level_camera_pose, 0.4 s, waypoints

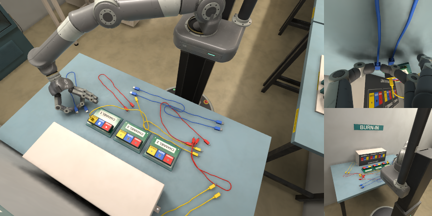R -443 815 444, 35 80 -49, 87 -9 48, 12, tips 0 -20 158, 30 109 168, 0 16 161, -30 108 169. Base. Camera 839, 1 87 49, 100 -1 0
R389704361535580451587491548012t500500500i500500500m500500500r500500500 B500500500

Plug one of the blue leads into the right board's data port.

R389695361535580451587491548000t500505497i500492505m500491495r500492505 B500500499
